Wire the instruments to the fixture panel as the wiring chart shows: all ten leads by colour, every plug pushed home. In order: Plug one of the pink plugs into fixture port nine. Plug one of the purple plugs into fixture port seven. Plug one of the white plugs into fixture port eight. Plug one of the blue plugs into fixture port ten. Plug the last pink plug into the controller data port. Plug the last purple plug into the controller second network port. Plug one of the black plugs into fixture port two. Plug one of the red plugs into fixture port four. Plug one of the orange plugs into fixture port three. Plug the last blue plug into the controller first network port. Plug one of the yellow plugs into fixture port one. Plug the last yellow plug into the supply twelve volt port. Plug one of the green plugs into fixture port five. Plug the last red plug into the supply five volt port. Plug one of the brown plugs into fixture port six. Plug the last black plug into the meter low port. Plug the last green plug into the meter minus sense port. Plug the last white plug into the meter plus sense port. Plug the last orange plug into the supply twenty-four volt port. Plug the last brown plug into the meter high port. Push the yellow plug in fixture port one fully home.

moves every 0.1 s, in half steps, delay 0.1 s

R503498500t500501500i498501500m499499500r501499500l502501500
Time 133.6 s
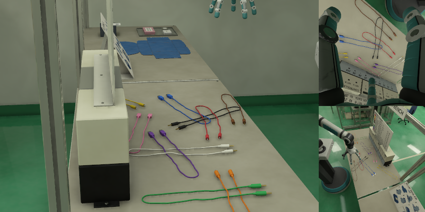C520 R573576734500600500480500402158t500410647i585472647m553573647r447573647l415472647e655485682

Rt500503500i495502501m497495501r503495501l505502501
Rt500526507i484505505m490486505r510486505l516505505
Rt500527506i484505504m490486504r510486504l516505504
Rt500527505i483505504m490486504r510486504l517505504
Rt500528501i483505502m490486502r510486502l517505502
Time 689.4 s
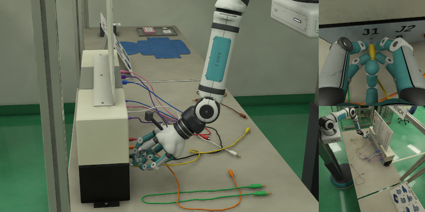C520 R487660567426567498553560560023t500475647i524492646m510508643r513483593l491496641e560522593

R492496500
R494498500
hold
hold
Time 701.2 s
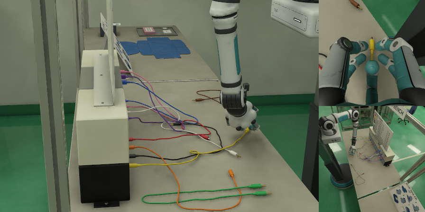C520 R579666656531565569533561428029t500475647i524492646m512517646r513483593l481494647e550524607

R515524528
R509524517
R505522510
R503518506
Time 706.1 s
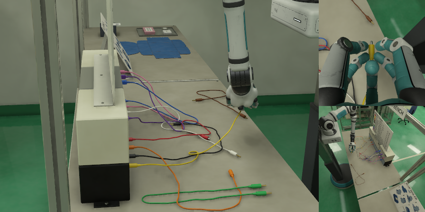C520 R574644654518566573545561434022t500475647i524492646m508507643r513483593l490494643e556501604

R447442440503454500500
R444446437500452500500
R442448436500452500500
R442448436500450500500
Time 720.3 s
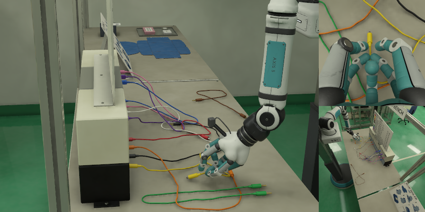C520 R539667569439576521578552536018t500476647i523492647m500506645r513483593l489496644e586519573

R519522509500502500500
R513516507
R507510504
R501504501
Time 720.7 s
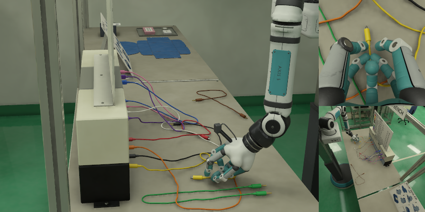C520 R542671570439576522578552535018t500476647i523492647m500506645r513483593l489496644e587523572

hold
hold
hold
hold
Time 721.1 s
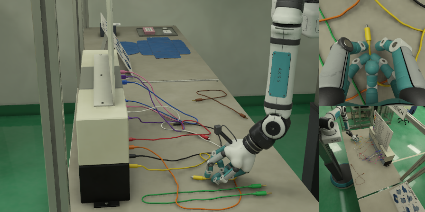C520 R542672570439576522578552534018t500476647i523492647m500506645r513483593l489496644e587523572

hold
Rm505504501l500501500
Rm506504501l494498502
Rm506504501l492497502
Rm505505501
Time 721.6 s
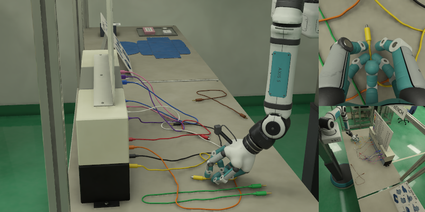C520 R542672570439576522578552534021t500476647i523492647m504508645r513483593l488496645e587523572

Rm505505500l495499501
Rm505506501l494499502
Rl492499503
Rl490498503
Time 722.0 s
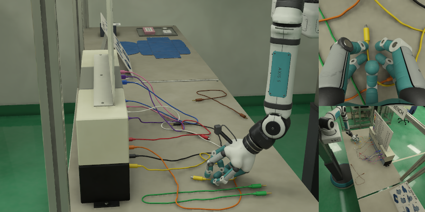C520 R542672570439576522578552534026t500476647i523492647m510514646r513483593l482494646e587523572

Rm503504501l490499504
Rm503505501l490499504
Rm503506501l490500504
Rl491501504
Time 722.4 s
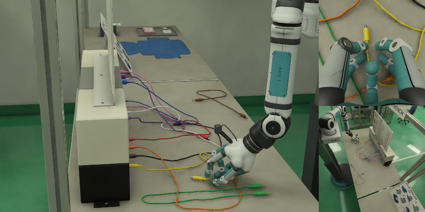C520 R542671571439576522578552534029t500475647i523492647m513517646r513483593l480493647e587523572

R501500501m500504502l492502504
R501490499503496508500m499502502l492502503
R500482494505490518500
R493478493506488520500m498496499l504499498
R484480499506490517500
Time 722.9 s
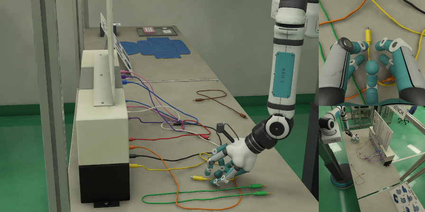C520 R542670570434572521573556538031t500475647i523492647m513520648r513483593l474495650e590524571

R475488507503494511500
R468498511m500499499l502500499
R471504511
R479508508
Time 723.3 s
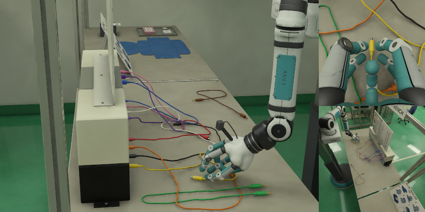C520 R535667570427566520567561543028t500475647i523492647m512517647r513483593l481493647e587526572

R487512505
R494516503
R499516504
R500514503
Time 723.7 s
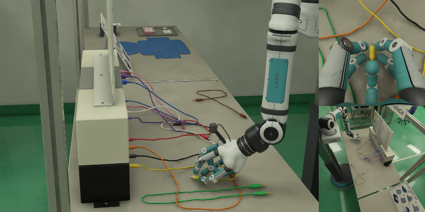C520 R533670571427566520567561543028t500476647i523492647m512517646r513483593l481493647e586528573

R501510501
R501508501
R500506503m497503501l496503501
Rm495505502l494505502
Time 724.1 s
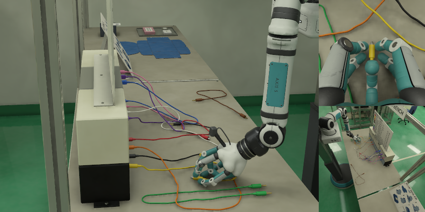C520 R533672571427565520567561543028t500476647i523492647m514514646r513483593l483491646e586531573

Rm493508503l491508503
Rm492509503l490509503
Rm493510503l489509503
Rm490495498l507508499
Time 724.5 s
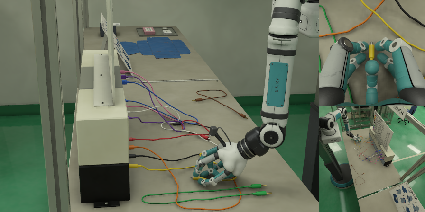C520 R533672571427565520566561543027t500476647i523492647m512514647r513483593l482492647e586531573

Rm488490492l513509492
hold
Rm495498497l504506496
Rm494500498l501507498
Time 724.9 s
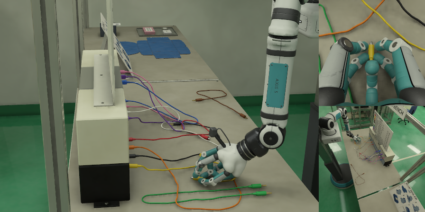C520 R532673571427565520566561543022t500476647i523492647m507508644r513483593l488495644e586531573

Rm493499498
Rm493498497l501506499
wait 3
Rm492489491l512505493
Rl513505491
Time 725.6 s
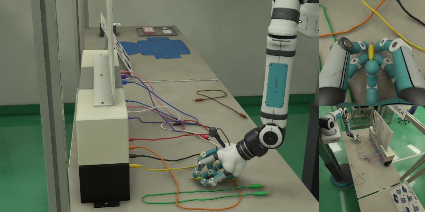C520 R532673571427565520566561543022t500476647i523492647m506509644r513483593l488495644e586531573

hold
Rm491491492l511507492
hold
hold
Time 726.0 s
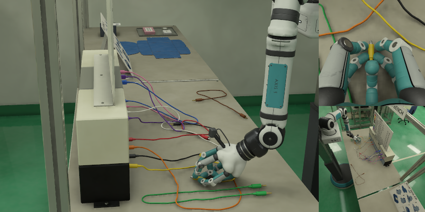C520 R532673571427566520567561543021t500476647i523492647m508506643r513483593l489493643e586531573

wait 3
R501492501
R503484503
R503474503
R501468501
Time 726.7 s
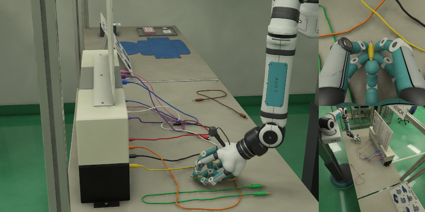C520 R533671571427566520567561543021t500476647i523492647m508506643r513483593l489493643e586528573

R500462503
R500460503
R501468501
R501480501
